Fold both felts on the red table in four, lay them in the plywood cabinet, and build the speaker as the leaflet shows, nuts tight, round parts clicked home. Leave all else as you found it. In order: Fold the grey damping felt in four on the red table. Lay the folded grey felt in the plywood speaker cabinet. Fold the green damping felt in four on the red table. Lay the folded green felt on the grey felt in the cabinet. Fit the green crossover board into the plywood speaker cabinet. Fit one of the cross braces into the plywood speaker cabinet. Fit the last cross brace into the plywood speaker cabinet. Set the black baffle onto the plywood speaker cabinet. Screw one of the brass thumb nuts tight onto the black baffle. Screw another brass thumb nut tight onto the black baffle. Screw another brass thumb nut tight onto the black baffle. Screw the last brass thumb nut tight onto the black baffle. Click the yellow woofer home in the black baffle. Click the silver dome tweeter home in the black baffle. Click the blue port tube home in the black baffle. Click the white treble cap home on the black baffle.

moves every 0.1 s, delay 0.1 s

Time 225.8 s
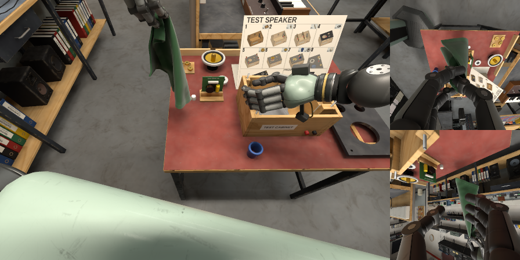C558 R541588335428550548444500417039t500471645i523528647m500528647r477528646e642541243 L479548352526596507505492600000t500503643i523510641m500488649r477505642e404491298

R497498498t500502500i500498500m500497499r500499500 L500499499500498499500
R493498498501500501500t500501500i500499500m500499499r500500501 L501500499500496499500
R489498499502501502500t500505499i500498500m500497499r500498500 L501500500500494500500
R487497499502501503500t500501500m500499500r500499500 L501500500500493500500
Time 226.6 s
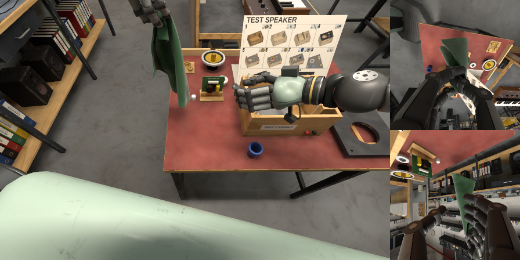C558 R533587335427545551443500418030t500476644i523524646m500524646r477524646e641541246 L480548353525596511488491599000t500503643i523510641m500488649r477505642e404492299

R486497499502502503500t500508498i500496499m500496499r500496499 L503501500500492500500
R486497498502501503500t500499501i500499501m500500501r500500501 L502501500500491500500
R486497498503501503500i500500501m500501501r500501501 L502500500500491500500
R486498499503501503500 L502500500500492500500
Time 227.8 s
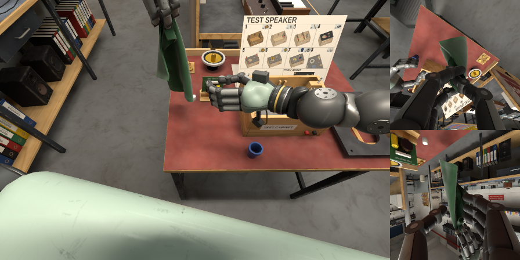C558 R515584334426531559438500422031t500475645i523524647m500524647r477524647e637544259 L483550355518596519452492587000t500503643i523510641m500488649r477505642e408489298

R486497498502501503500 L502500500501492500500
R486498499502502503500 L502500500500492500500
R486497499503502503500e492505514 L502500500500492500500
R486497498503501503500 L502501500500491500500
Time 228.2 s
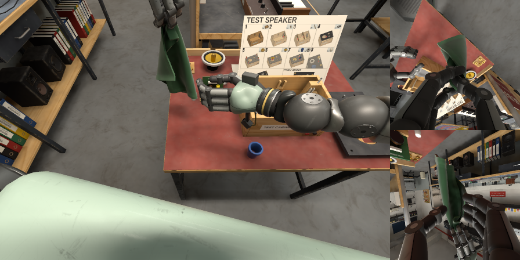C558 R509583334426526562436500423031t500475645i523524647m500524647r477524647e634547264 L485550356516596522441491580000t500503643i523510641m500488649r477505642e410488299

R486497498502501502500 L502501500500491500500
R486497498502501502500 L503500500500492500500
R485498498502501503500 L503500500501492500500e507496501
R486498499502502503500 L502500500501492500500e507494498
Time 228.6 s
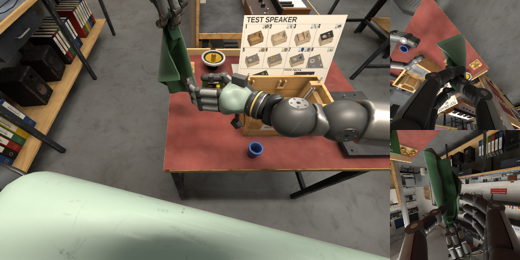C558 R503582334426521564435500424031t500475645i523524647m500524647r477524647e631549270 L486551356513596523431492572000t500503643i523510641m500488649r477505642e413487300

R489498499502501502500 L501500500500493500500
R492498499 L501500499500495500500e506496497
R496499499501500501500 Le504496497
hold
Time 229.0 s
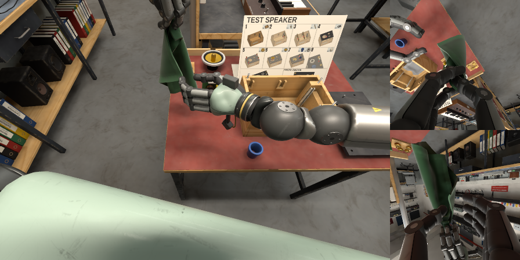C558 R499581334426518565434500425031t500475645i523524647m500524647r477524647e627552275 L487551356510596525425491565000t500503643i523510641m500488649r477505642e416485299

hold
R500499499
hold
hold
hold
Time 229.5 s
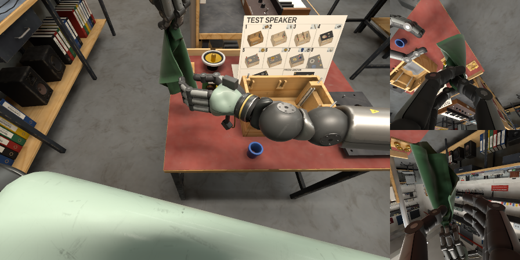C558 R499581334426517565434500425031t500475645i523524647m500524647r477524647e627553275 L487552356510596525425491565000t500503643i523510641m500488649r477505642e416485298

hold
hold
hold
hold
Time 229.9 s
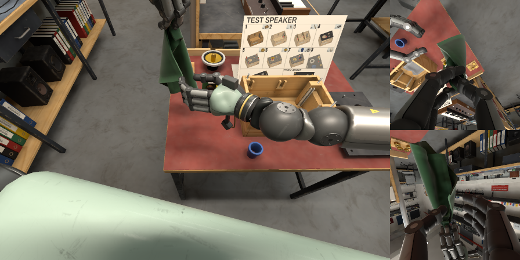C558 R499581334426517565434500425031t500475645i523524647m500524647r477524647e627553275 L487552356510596525425491565000t500503643i523510641m500488649r477505642e416485298

hold
R498501502
R497502505
R495504508
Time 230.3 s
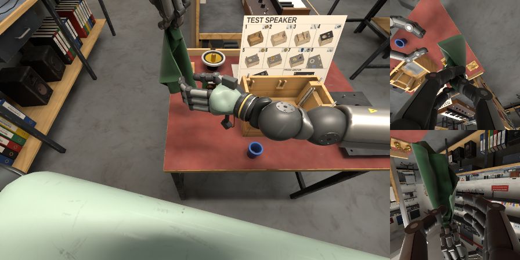C558 R498582335426517565434500425031t500475645i523524647m500524647r477524647e627553276 L487552356510596525425491565000t500503643i523510641m500488649r477505642e416485298

R493505509
R492504509
R492503508
R492503508
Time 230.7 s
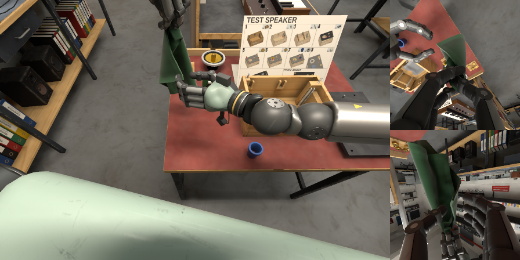C558 R495584339426517565434500425031t500475645i523524647m500524647r477524647e624555279 L487552356510596525425491565000t500503643i523510641m500488649r477505642e416485298

R492502506
R493501505
R493501505e492497508
R492501505e491499509
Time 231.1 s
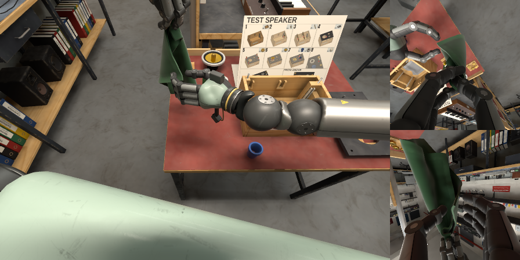C558 R492585343426517565434500425031t500475645i523524647m500524647r477524647e621556282 L487552356510596525425491565000t500503643i523510641m500488649r477505642e416485298

R492501504e492499508
R494501502e493501507
R496499501e495501505
Re497501503
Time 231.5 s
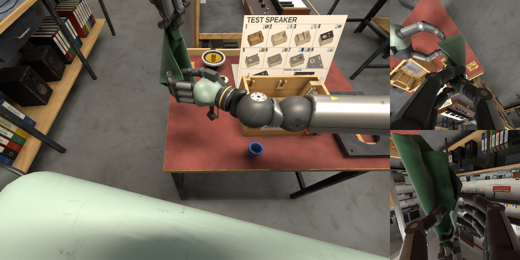C558 R489586345426517565434500425031t500475645i523524647m500524647r477524647e618555285 L487551356510596525425491565000t500503643i523510641m500488649r477505642e416485298

hold
hold
hold
R500499499
Rt500502500i500498500m500498500r500498500
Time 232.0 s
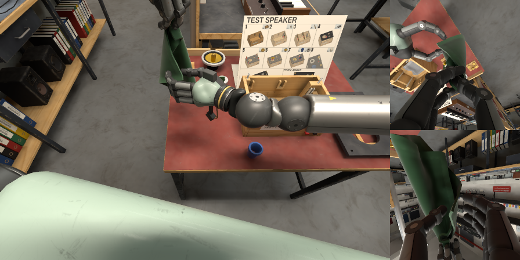C558 R489586345426517565434500425031t500475645i523524647m500524647r477524647e617555286 L487552356510596525425491565000t500503643i523510641m500488649r477505642e416485298

Rt500505500i500494500m500495500r500494500
Rt500505500m500495500
Rt500505500i500494500m500495500r500494500
Rt500505500i500494500m500495500r500494500
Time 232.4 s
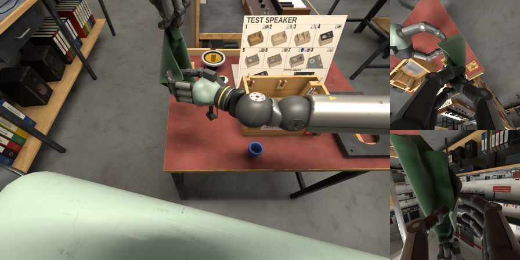C558 R489586345426517565434500425022t500479645i523519647m500519647r477519647e617555286 L487552356510596525425491565000t500503643i523510641m500488649r477505642e416485298

Rt500505500i500494500m500495500r500494500
Rt500505500i500494500m500495500r500494500
Rt500505500i500494500m500494500r500494500
Rt500505500i500494500m500494500r500494500
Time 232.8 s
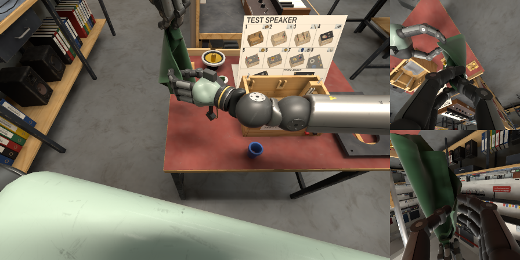C558 R489586345426517565434500425011t500485645i523512647m500514647r477512647e617555286 L487552356510596525425491565000t500503643i523510641m500488649r477505642e416485298

Rt500505500i500494500m500494500r500494500
Rt500505500i500494500m500494500r500494500
Rt500505500i500493500m500494500r500494500
Rt500506499i500494499m500493499r500494499
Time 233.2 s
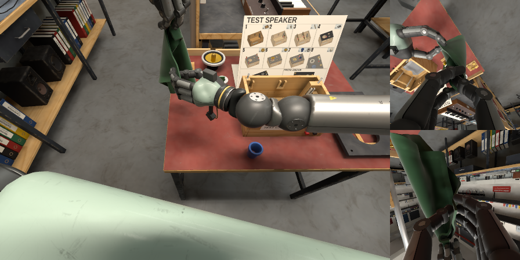C558 R489586345426517565434500425002t500488646i523505647m500509648r477505647e617555286 L487552356510596525425491565000t500503643i523510641m500488649r477505642e416485298

Rt500505499m500492499
Rt500510496i500495498m500492497r500495498
Rt500518491i500492496m500488494r500492496
Rt500525486i500489494m500484492r500489494
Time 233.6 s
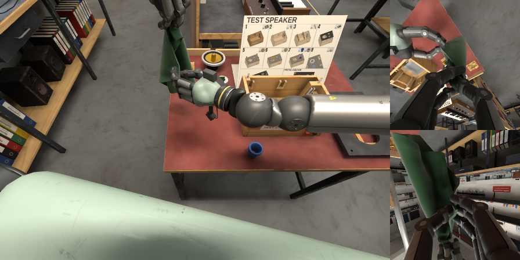C558 R489586345426517565434500425001t500489646i523499646m500508649r477500646e617555286 L487552356510596525425491565000t500503643i523510641m500488649r477505642e416485298

Ri500492496r500492496
Rt500521488
Rt500519489
hold
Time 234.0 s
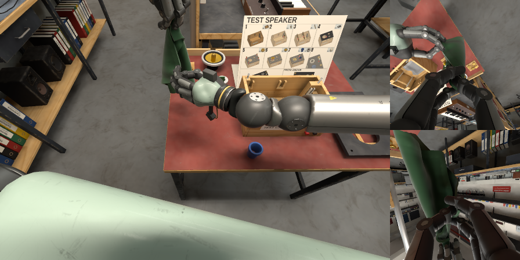C558 R489586345426517565434500425000t500495644i523490641m500511649r477492642e617555286 L487552356510596525425491565000t500503643i523510641m500488649r477505642e416485298

hold
hold
hold
hold
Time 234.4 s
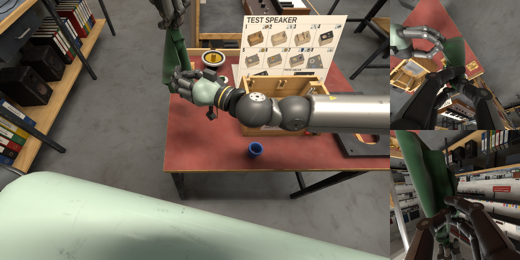C558 R489586345426517565434500425000t500495644i523490641m500511649r477491642e617555286 L487552356510596525425491565000t500503643i523510641m500488649r477505642e416485298

hold
hold
hold
hold
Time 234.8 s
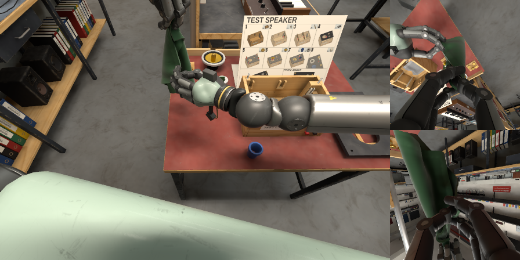C558 R489586345426517565434500425000t500495644i523490641m500511649r477491642e617555286 L487552356510596525425491565000t500503643i523510641m500488649r477505642e416485298

R503499498499499498500 L499500498499501500500
R506498497498498496500 L498501496499504500500
R510498495496496495500 L496503495499506500500
R513498494495495493500 L496503494498508500500
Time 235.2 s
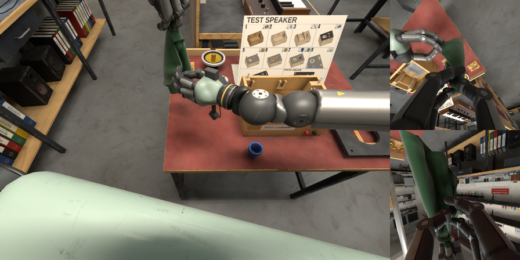C558 R491586344425521563436501423000t500495644i523490641m500511649r477491642e618552285 L486552356511597523428492569000t500503643i523510641m500488649r477505642e415485298

R515497494495494492500 L496503493497509500500
R515497495495494492500 L496504493497509500500
R513497495495494492500 L496505493498509500500
R513497495495495492500 L496505493498509501500
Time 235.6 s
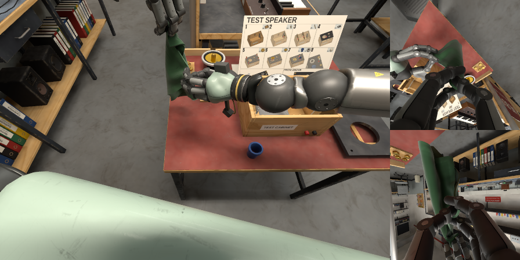C558 R497585342423534554443502418000t500495644i523489641m500512649r477491642e623543280 L484554353514597518437495578000t500503643i523510641m500488649r477505642e412487298

R513497494495495492500 L497505493498509501500
R513496495495494492500 L497505493498509500500
R512496495495494492500 L497505492497509500500
R511496494495494492500 L497505492497509501500
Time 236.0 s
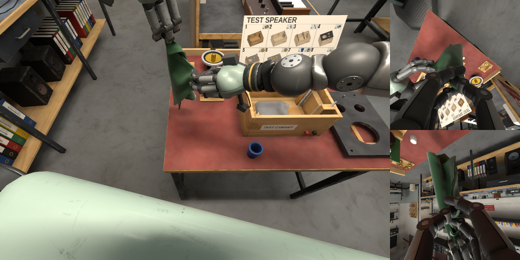C558 R503584340424547545450502413000t500495644i523489641m500512649r477491642e625534276 L483557351516598513449497586000t500502643i523510641m500488649r477505642e409488299

R511496495495494492500 L498506492498509501500t500485491e500500500
R511496495495494492500 L499506492498508500500
R510497494496494492500t500517490e494482498 L499505492498508500500
R509496495497494492500 L499505492498508501500
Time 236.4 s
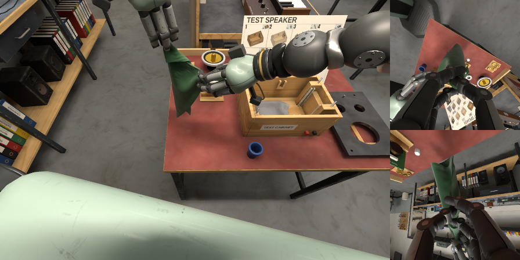C558 R508583337427559534458500409000t500496644i523489641m500512649r477491642e624528273 L482560348516598508460499592000t500502643i523510641m500488649r477505642e408489299

R509496495497495491500 L499506491499508502500
R509496495497495491500 L500507491500508502500
R509495494498494491500 L500506491500507502500
R508495494498494490500 L500506491499507502500
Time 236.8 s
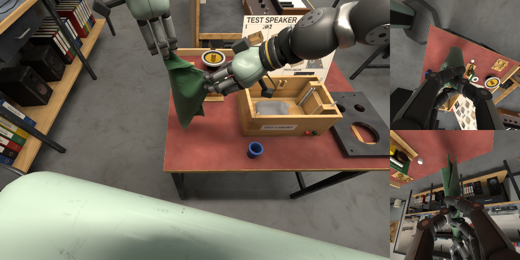C558 R512582335432569525466501406000t500496644i523489641m500512649r477491642e622520272 L482563344514599505472500596000t500502643i523510641m500488649r477505642e408489299

R508495495498494490500 L500507491499507502500
R508495495498494491500 L500508491500507502500
R508495495498495491500 L500507490500507502500
R508495494498495491500 L501507490500507502500
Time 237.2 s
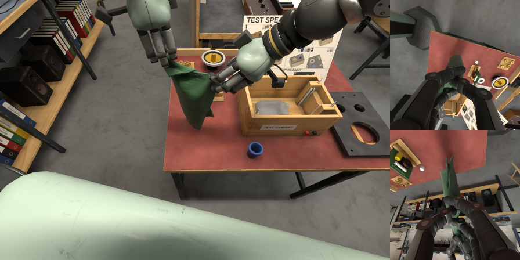C558 R516580333441579517475502403000t500496643i523489641m500512649r477491642e618514272 L482566341511599503482500598000t500502643i523510641m500488649r477505642e409490299

R507494495498495491500 L501508490500507502500
R507494495498494491500 L501508490499508502500
R507494495498494491500 L502508490499508502500
R506494494498495491500 L502509489500507502500e505498501
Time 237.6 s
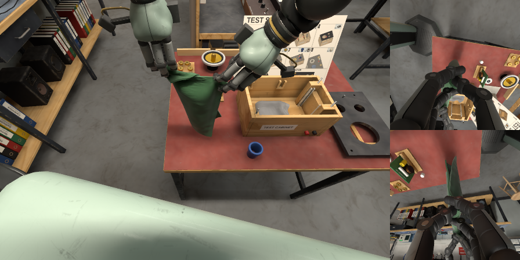C558 R519578331451587510484502401000t500496643i523489641m500512649r477491642e613507273 L483570337509600501493500600000t500502643i523510641m500488649r477505642e409490300

R506493494498495491500 L502509489500507502500e504498500
R506493494498494491500 L502508489500507502500
R504494496498495492500 L502507491500505501500
R503496497499497494500 L501505494500504501500
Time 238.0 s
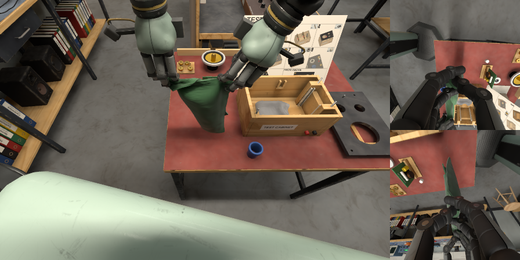C558 R522576329462593503492500400000t500496643i523489641m500512649r477491642e606500273 L484574333506600500504500600000t500502643i523510641m500488649r477506641e411489300

R502498498
hold
hold
L500499498
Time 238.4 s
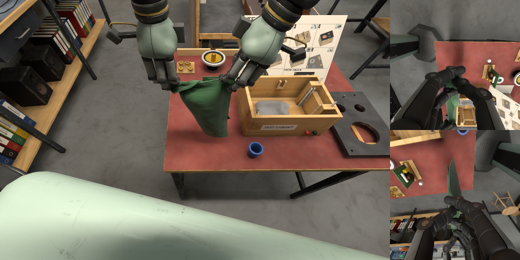C558 R523575329466594502494500400000t500496643i523489641m500512649r477491642e603497273 L484575332505600500506500600000t500502643i523510641m500488649r477506641e412489301

hold
hold
hold
hold
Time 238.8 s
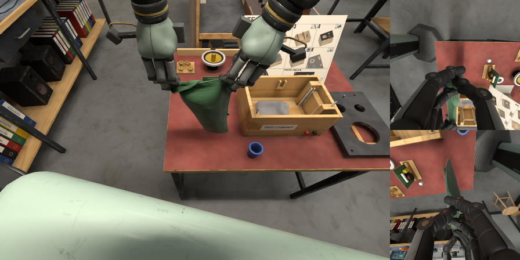C558 R523575329466594502494500400000t500496643i523489641m500512649r477491642e603497273 L484575332505600500506500600000t500502643i523510641m500488649r477506641e412489301

hold
R500495500 L500497500500500499500
R498491502 L501494501
R496486504500500499500 L501491502500500498500
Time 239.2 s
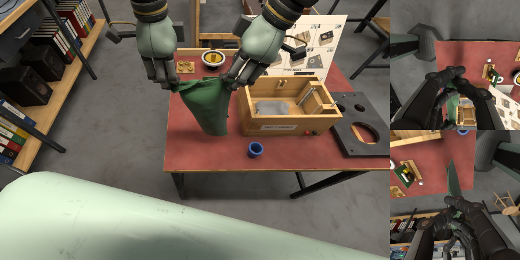C558 R523574329466594502494500400000t500496643i523489641m500512649r477491642e603497273 L484574332506600500506500600000t500502643i523510641m500488649r477506641e411489301

R496482505e487489499 L501489503500500497500
R496481505500500499500 L500488503500500497500
R496481505500500499500 L500488503500500497500e495504502
R495481506 L502488503500500497500e495506504
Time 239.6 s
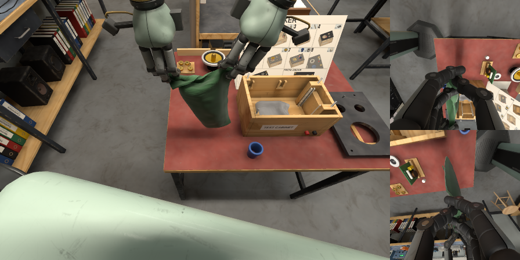C558 R521567332467594502494500400000t500496643i523489641m500512649r477491642e599493272 L484570334510600499506500600000t500502643i523510641m500488649r477506641e410489300

R495481506500500499500 L502489504500500497500e496505504
R496481506 L502488504500500497500
R496482505500500499500 L501488503500500497500
R497485504 L501490502500500497500
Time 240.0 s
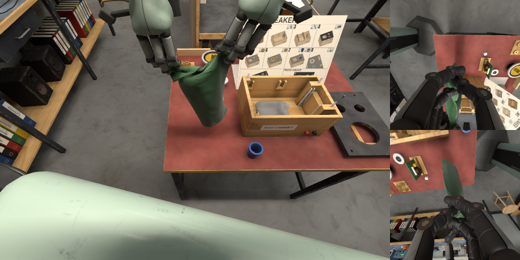C558 R519559335468595502494500400000t500496643i523489641m500512649r477491641e593490272 L485565336515599499506500600000t500502643i523510641m500488649r477506641e407491300

R498489502 L501493501
R499494501 L501496500
hold
hold
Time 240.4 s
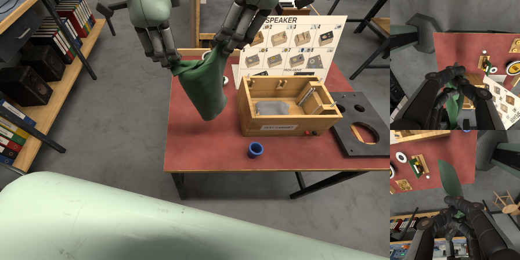C558 R518555337469595502494500400000t500496643i523489641m500512649r477490641e590487272 L485563337517599499506500600000t500502643i523510641m500488649r477506641e407491300

R501499498
hold
hold
R501499498 L501499498
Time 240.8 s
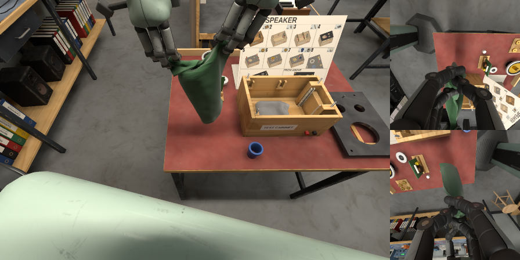C558 R518555337469595502494500400000t500496643i523489641m500512649r477490641e590487272 L485563337517599499506500600000t500502643i523510641m500488649r477506641e407491300

R502499498
L501500498
hold
hold
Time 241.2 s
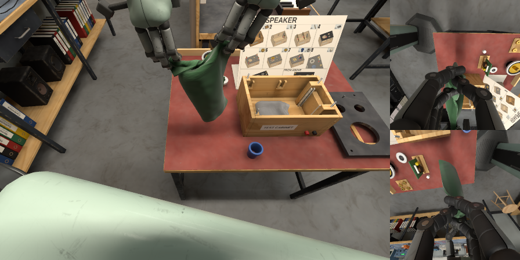C558 R519555336469595502494500400000t500496643i523489641m500512649r477490641e590487272 L485563337517599499506500600000t500502643i523510641m500488649r477506641e407491300

hold
L500499499500500499500t500487492i500499501m500518492r500498501
L500498499t500498497i500488503m500508495r500489503
R500498499 L499498498500500499500t500517501i500477504m500493497r500475505
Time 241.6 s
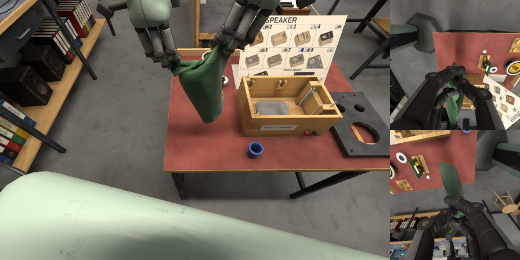C558 R519555336469595502494500400000t500496643i523489641m500512649r477490641e590487271 L485563337518598499506500600000t500502643i523509642m500487649r477505642e406491300

L499498498500500498500t500527503i500466505m500486498r500470505
R501498500 L498499499t500528503i500473503m500485499r500476503
R501498500 L497499499500500498500t500517502i500483501m500489500
R500497500 L495500499500498495500t500508500m500496500r500494500
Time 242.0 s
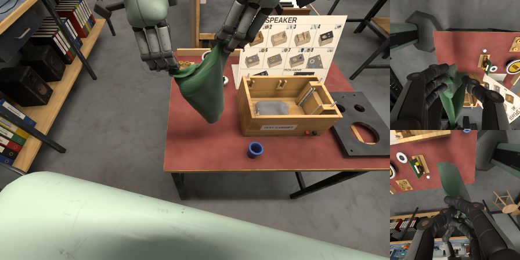C558 R519555337469595502494500400000t500496643i523489641m500512649r477490641e590487272 L485563337520598499506500600033t500525645i523477647m500474647r477476647e404492300

R499497500 L492501499501496491500t500502500
R498497501 L487503500501495489500
R497497502 L482505501501494488500
R496496503 L479508502501493488500
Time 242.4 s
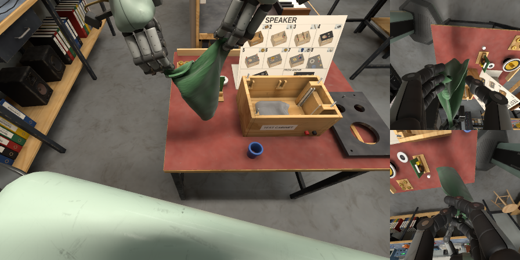C558 R518554338469595502494500400000t500496643i523489641m500512649r477490641e589487272 L480564337533594501500499600040t500530645i523473647m500472647r477473647e393500298

R495496503 L478509503501494488500e462543490
R496496503 L478510503501494488500e464546488
R496496504 L478511502501493488500
R496497503 L483511501501494488500
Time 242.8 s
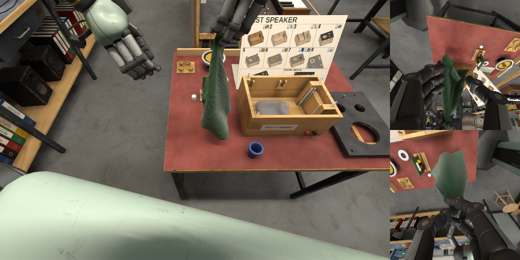C558 R516552340469595502494500400000t500496643i523489641m500512649r477490641e586486273 L471568339549587507490498599040t500530645i523472647m500472647r477472647e377517292

R496497503 L487512500501494488500
R497497503 L492512499501493489500
R497498503500500499500 L496512498502493489500
R497498502 L499514498504493489500
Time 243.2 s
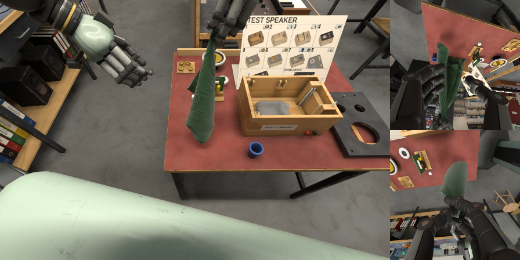C558 R514551342469595502494500400000t500496643i523489641m500512649r477490641e583486274 L466573340563576514479500598040t500530645i523472647m500472647r477472647e366536284

R496497502501500499500 L500515497504493489500
R497497502501500499500 L500515496504493489500
R498498502500500499500 L501516496504493489500
R498499502500500499500 L501517496505493490500
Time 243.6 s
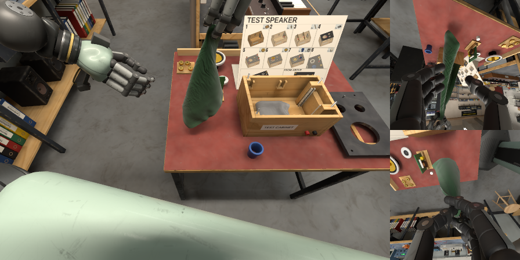C558 R512550344471596502494500400000t500496643i523489641m500512649r477490641e579485275 L465580340573564525469499595040t500530645i523472647m500472647r477472647e361553274

R497498503500500499500 L501519496505492490500e498539469
R497498503500500499500 L500520495504492489500e502541467
R497498502500500499500 L500521495504493489500e503534464
R497499502500500499500 L501521495504493489500e504525463
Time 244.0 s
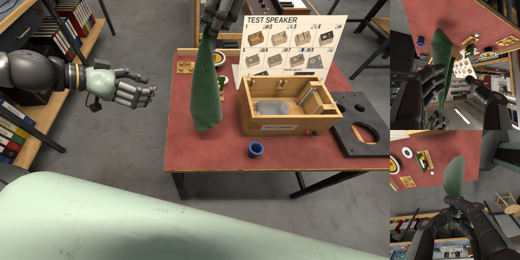C558 R511550346472596502494500400000t500496643i523489641m500512649r477490641e575485276 L465589339579549537458499591040t500530645i523472647m500472647r477472647e360570260

R498499503500500499500 L501521494504493490500e506525462
R499499502500500499500 L500518495504493492500e510526468
R499499500 L500513496503495494500e510523477
L501506497e506514489
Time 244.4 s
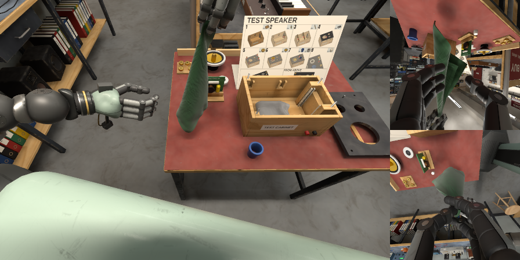C558 R510550347474597501494500400000t500496643i523489641m500512649r477490641e571485277 L465597338580536548449500586040t500530645i523472647m500472647r477472647e363582245

Le502505498
hold
R501500499 L501499499500500500500
hold
